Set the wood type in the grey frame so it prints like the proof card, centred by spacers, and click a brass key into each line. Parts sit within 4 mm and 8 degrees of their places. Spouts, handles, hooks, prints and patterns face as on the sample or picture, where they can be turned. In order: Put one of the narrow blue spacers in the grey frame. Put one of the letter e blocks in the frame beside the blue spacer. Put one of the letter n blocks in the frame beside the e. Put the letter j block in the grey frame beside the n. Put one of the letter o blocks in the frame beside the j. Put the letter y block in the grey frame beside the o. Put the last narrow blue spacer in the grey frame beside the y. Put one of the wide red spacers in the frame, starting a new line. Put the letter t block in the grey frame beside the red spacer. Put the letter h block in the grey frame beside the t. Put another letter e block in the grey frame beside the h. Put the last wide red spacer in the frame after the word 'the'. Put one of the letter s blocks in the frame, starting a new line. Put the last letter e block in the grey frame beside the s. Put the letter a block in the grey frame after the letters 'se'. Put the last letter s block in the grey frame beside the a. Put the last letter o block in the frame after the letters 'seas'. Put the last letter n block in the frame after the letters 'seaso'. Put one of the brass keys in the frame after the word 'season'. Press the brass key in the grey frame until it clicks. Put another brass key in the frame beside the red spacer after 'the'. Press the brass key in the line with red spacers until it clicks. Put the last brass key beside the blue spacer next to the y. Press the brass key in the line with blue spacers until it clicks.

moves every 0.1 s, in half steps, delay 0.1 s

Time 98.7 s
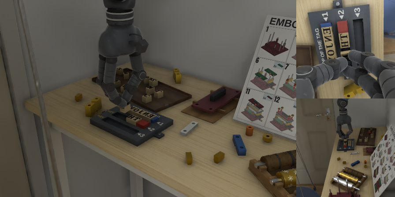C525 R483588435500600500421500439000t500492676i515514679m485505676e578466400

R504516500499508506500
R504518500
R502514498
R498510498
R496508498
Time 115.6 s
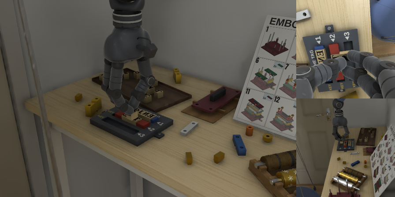C525 R488587420499600500423499436000t500490675i515512679m485504676e582452401

R499506492500492500500
R498502498500498500500
hold
hold
R500504498500510502500
R502512498502518504500
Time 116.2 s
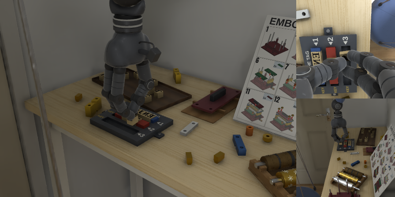C525 R488588419499600499426499433000t500490675i515512679m485504676e582453400

R502516496
R500516496
R498512498500502500500
R496506500
R494502497
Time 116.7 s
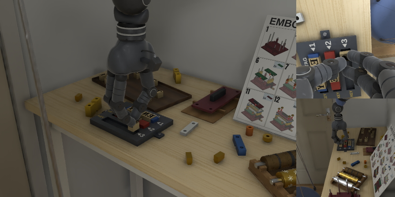C525 R489592419497600500420498440000t500490675i515512679m485504676e584457397

R494502495
R496502496e502500498
R500504496e502498498
R502504498
R500506496
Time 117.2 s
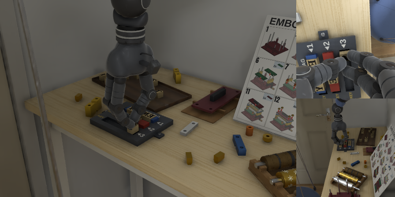C525 R488594418497600500420498440000t500490675i515512678m485504676e584457397

hold
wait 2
Rt500507497i500492497m500500499
Rt500502499i500496498m500504501
Rt500496500i500501499m500509502
Rt500494501i500503499m500509502
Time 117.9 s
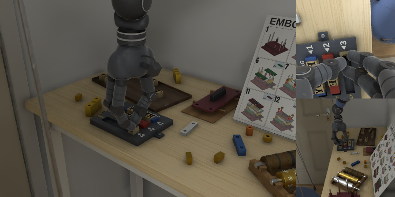C525 R489595418497600500420498440000t500490676i515512678m485506676e584457397

Rt500494501i500504500m500507502
Rt500497501i500503501
R500494500t500498500i500502500m500503500
R500486500m500502500
R497480508500504500500t500499500i500501500
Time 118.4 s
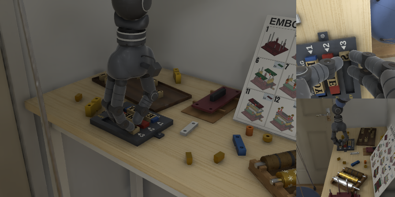C525 R489594418497600500420498440009t500484676i515515678m485515678e584457397

R496476524500512500500
R493478552500526498500
R492486580500542498500
R491492602498560498500e468500535
R490496616498576496500e462506540
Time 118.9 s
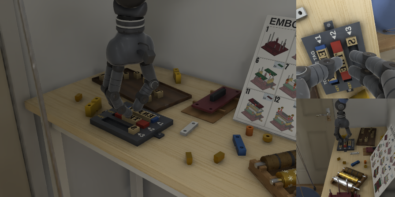C525 R488590431498600501408498461010t500483676i515516678m485516678e580455402

R490496620500588496500e456514540
R490498618502594496500e456518536
R490496620504598496500
R489496622504602496500
R490496620504600496500
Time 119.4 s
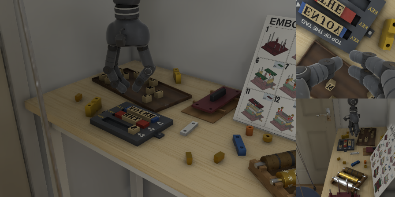C525 R486589460501600501406501534010t500483676i515516678m485516678e570458411

R490496620506596497500e438524540
R490496620506590497500e433518541
R490496616506580497500e432518539
R493498602506562497500e434516535
R493498582506544499500e445512528
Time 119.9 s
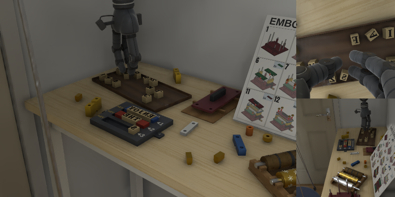C525 R484589495505600502469500595010t500483676i515516678m485516678e549465424

R494496556506528499500e462504520
R496496534504516498500
R496496516
R499498506
hold
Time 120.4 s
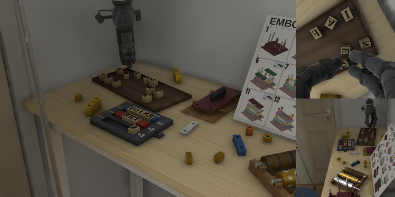C525 R483589506506600503487498599010t500483676i515516678m485516678e543465427

hold
hold
R494506497
R492514497
R492518495500500498500
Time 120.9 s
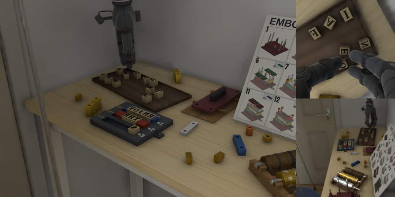C525 R483591506506600503487498599010t500483676i515516678m485516678e542467427

R494516497
R494514499
R496512500
R498508498
R498504498t500504500i500496500m500496500
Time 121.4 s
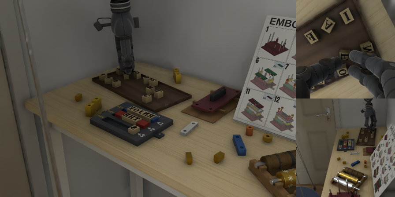C525 R482595506507600503487498599010t500483676i515516678m485516678e540469427

R498500498i500495500
Rt500504500i500495500m500495500
Rt500504500i500495500m500495500
Rt500504500i500495500m500495500
Rt500502500i500499500m500499500
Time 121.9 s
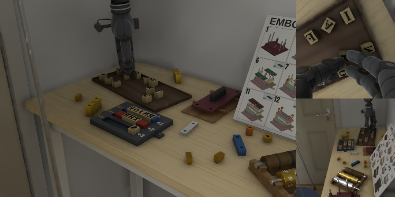C525 R482595506507600503487498599000t500488677i515510679m485509678e540469427

Rt500504498i500496498m500498499
Rt500508497i500493497m500495498
Rt500510495i500491496m500493497
R498496500
R498490500
R498472498m500498499
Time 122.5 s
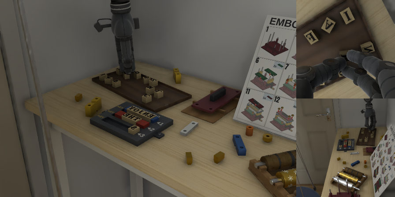C525 R482595506507600503487498599000t500490676i515511679m485504676e541469427

R499454492500496500500
R499452468500482500500
R501462436498464500500
R502478400496440500500e570476467
R503490378496420502500e577476460
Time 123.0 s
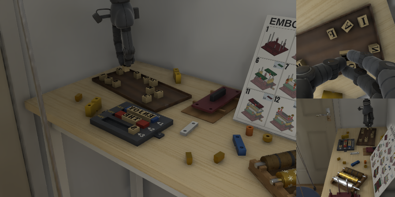C525 R483586494506600505462498593000t500490676i515512679m485504676e552463422

R504498370496404502500e577474456
R504498370496394502500
R503500372496388502500
R503500372498386502500
R503498372500388502500e559474456
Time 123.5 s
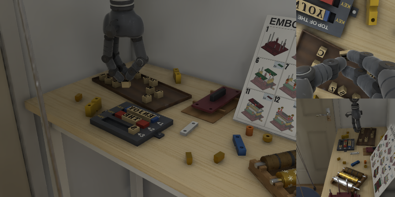C525 R484586463501600506405499532000t500490676i515512679m485504676e568458413

R503498372500392502500e553472459
R501498373500400500500e549482459
R501500379502414500500e543490458
R500502400502436500500
R502504424500456500500
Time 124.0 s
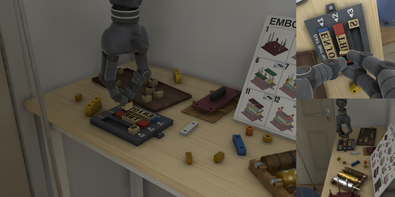C525 R485586429495600506418500443000t500490676i515512679m485504676e583452400

R499508452500474500500
R501510474500488500500
R499506490
R496500498498498502500
hold
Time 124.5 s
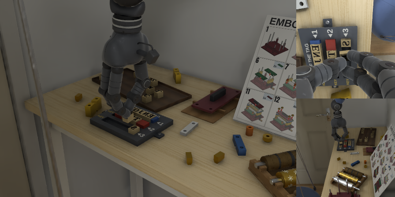C525 R485588422494600505426499433000t500490676i515512679m485504676e585454397

R498498498500500500500
R498498498
hold
R498498500500502500500
R500506500496508502500
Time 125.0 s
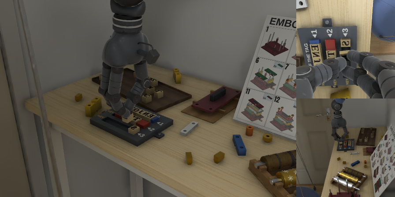C525 R485588422494600505426499433000t500490676i515512679m485504676e585454397

R500514498494514503500
R500518496496512502500
R502516498
R500510498
R498506498
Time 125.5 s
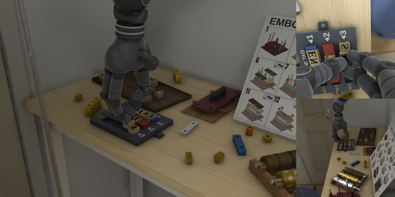C525 R486592422493600502421496439000t500490676i515512679m485504676e585457396

R494504495
R494502495
R496502496e502500498
R500504496e504498496
R500506496
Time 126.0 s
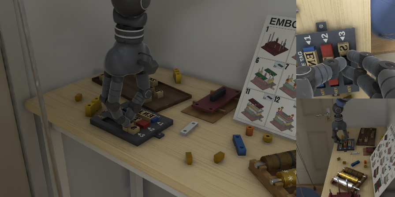C525 R486593421493600502421496439000t500490676i515511679m485504676e585457396

R500506498
hold
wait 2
Rt500507497i500491496m500499500
Rt500502499i500496498m500504501
Rt500496501i500501499m500509502
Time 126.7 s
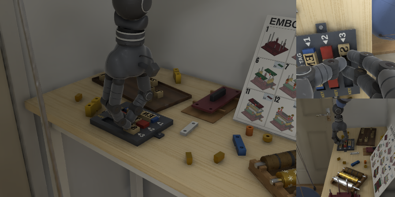C525 R486595421493600502421496438000t500490676i515512679m485504676e585458396

Rt500494501i500503499m500510502
Rt500493501
Rt500497500
Rt500499500
hold
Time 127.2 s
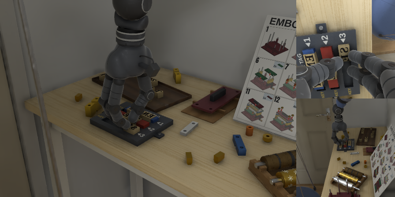C525 R486595421493600502421496439008t500484677i515514678m485514678e585458395

R498494500t500499500i500501500m500502500
R498486500
R495480508500504500500i500501500m500501500
R491476525500508500500
R486478553498518500500
R479484584496530500500e468492541
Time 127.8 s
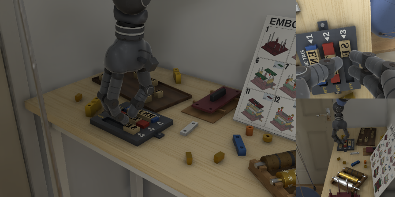C525 R485591424493600503419496442010t500483677i515515678m485516678e584456398

R473492608496542500500e454498552
R471496620496552498500e446508553
R471496624496560498500e442514550
R471496624496564498500e438516550
R471496626496566498500e434518549
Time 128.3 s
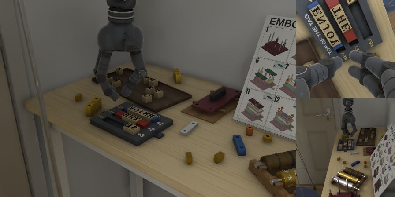C525 R479589451494600501403495478010t500483677i515516678m485516678e572456410

R471496626498564498500e428518551
R471496624498560498500e424514550
R469498619500554498500
R475498606500544498500
R479498584500530498500
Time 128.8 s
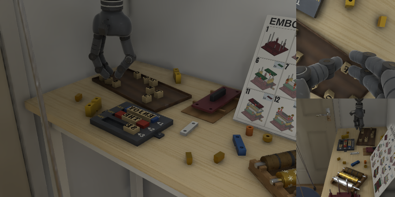C525 R471589487496600500407496538010t500483677i515516678m485516678e549461425

R486496559502518498500
R490496535502510498500
R494496517
hold
R498498500
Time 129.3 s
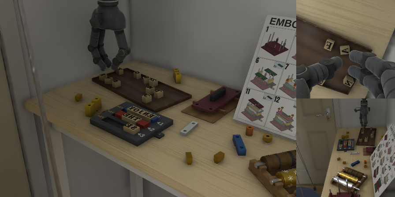C525 R469589499497600500413497549010t500483677i515516678m485516678e542462429

R498498500
hold
R496502496
R497510492500500498500
R497516490
R495518491
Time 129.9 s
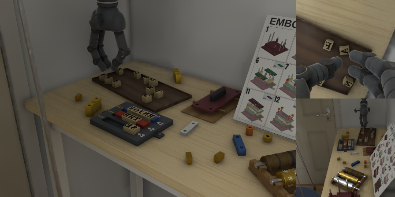C525 R469591499498600501413498549010t500483677i515516678m485516678e542463428

R496516496
R498514498
R500512498
R498508498
Rt500505500i500495500m500495500
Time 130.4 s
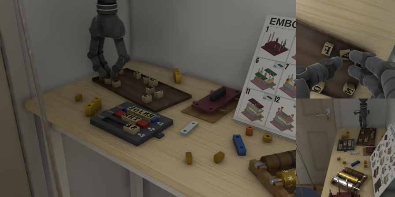C525 R469595498498600501413498549010t500483677i515516678m485516678e541466428

hold
R498498498t500505500i500495500m500495500
Rt500505500i500495500m500495500
Rt500501499i500498499m500498499
R498494498t500504498i500496498m500497498
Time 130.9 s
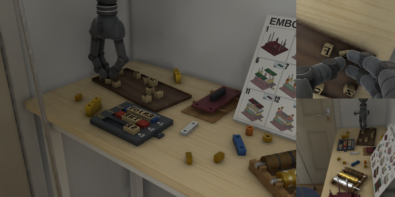C525 R469595498498600501413498549000t500489677i515511679m485509678e541466428

R498480498t500508496i500493496m500495497
R498460500t500510496i500492497m500494498e510474505
R502452482502494500500t500509496i500491496
R507456450500484498500
R513470413500468498500m500498499
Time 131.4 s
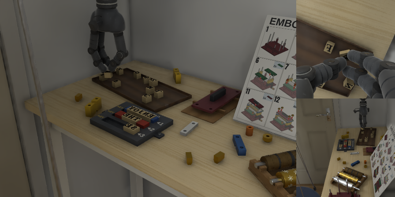C525 R469589497498600502412497548000t500491676i515512679m485505676e544461428

R518484385500452498500
R524494370500440500500e571482459
R522498368498432500500
R522500368498428498500
R520500365498428498500
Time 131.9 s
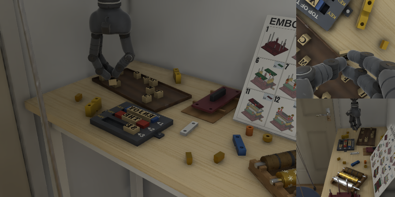C525 R475585464499600502400499498000t500491676i515512679m485504676e564455417

R522498368498432498500e554484461
R521498372498438498500e548484465
R518502387498450500500e540492466
R514506409498464500500
R511508437498478500500
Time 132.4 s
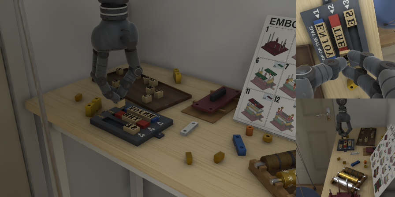C525 R481586432499600501416500446000t500491676i515512679m485504676e576453407

R504510462498488500500
R502508484
R498504496498498500500
hold
hold
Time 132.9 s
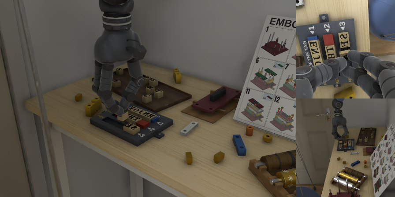C525 R482588425499600500420499439000t500491676i515512679m485504676e577454405

hold
R502504498504510504500
R504512498505518509500
R504516496503514508500
R500516498
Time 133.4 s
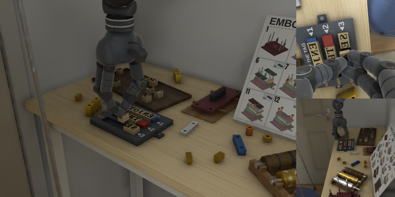C525 R483590425495600502416497446000t500491676i515512679m485504676e581457400

R498512500
R496506500
R494502495
R495502493
R497502494
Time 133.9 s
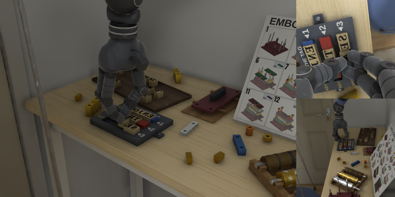C525 R482593425494600502416496446000t500491676i515512679m485504676e581459399

R500504496
R500506498
R500506498
hold
hold
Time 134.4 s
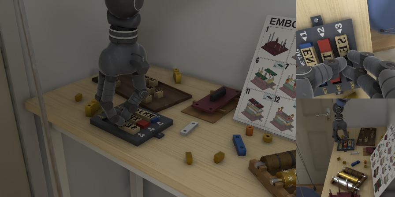C525 R483595424494600502416496446000t500491676i515512679m485504676e582460399

hold
Rt500506496i500491496m500500499
Rt500501499i500496498m500504501
Rt500496501i500500499m500508502
Rt500494501i500502499m500509502
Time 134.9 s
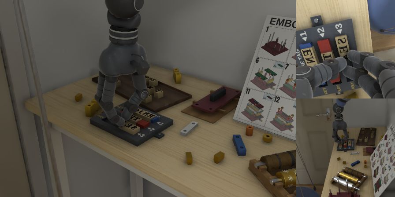C525 R483595424494600502416496446000t500490675i515512678m485506676e582460399

Rt500493501i500503500
Rt500496501
R498494500t500498500i500502500m500503500
R498486500t500499500
R499480508500492498500
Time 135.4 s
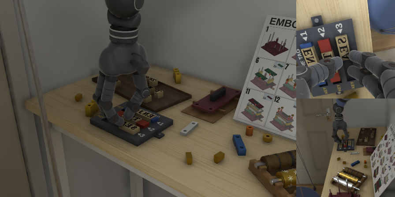C525 R483594424494600502416496446009t500483677i515515678m485515678e582460399

R504476523500480498500e494472517
R507478547500458498500e489460529
R512484576500430496500
R517492588498412496500
R515496586498408496500e463456550
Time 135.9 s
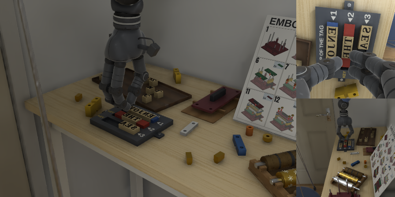C525 R486590439496600499450497413011t500483677i515515678m485516678e577449408

R516496578498406496500e461454550
R513496572498406498500e457458550
R511496570498406500500e455460548
R513496570498406500500e451462547
R513496570496406502500e449458547
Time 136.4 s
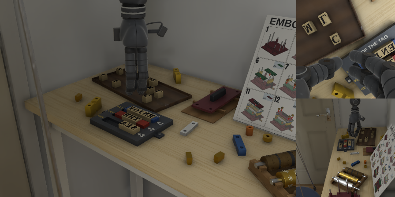C525 R490589459500600494533495406011t500483677i515515678m485516678e565438421

R513498570496406502500
R513496572496406502500
R512496574494406503500
R514496580493408505500
R516496582493412505500
